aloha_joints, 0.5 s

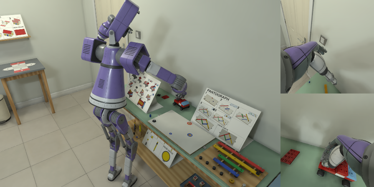R joints 47 60 -71 85 -157 25 -88, 490 -322 58, 16 35 -92, 91 -41 0, 26, tips 15 22 125, 24 63 125, 6 63 123, -10 43 56. L joints 79 47 -20 110 57 -95 89, 530 227 581, 41 -64 -65, -81 -58 6, 96, tips 15 12 123, 21 -106 124, 4 -106 125, -13 -107 122. Torso joints 520. Base. Camera -1012 -928 981, 72 50 -48, 56 -83 -1
[1.379, 0.828, -0.357, 1.919, 0.993, -1.651, 1.554, 1.00, 0.015, 0.012, 0.123, 0.021, -0.106, 0.124, 0.004, -0.106, 0.125, -0.013, -0.107, 0.122, 0.822, 1.049, -1.232, 1.492, -2.741, 0.441, -1.534, 0.27, 0.015, 0.022, 0.125, 0.024, 0.063, 0.125, 0.006, 0.063, 0.123, -0.010, 0.043, 0.056, 0.520, 0.000, 0.000, 0.000]

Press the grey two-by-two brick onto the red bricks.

[1.380, 0.828, -0.357, 1.919, 0.993, -1.652, 1.554, 1.00, 0.015, 0.012, 0.123, 0.021, -0.106, 0.124, 0.004, -0.106, 0.125, -0.013, -0.107, 0.122, 0.834, 1.056, -1.240, 1.496, -2.720, 0.444, -1.549, 0.12, 0.016, 0.048, 0.117, 0.023, 0.053, 0.122, 0.006, 0.054, 0.120, -0.010, 0.042, 0.056, 0.519, 0.000, 0.000, 0.000]
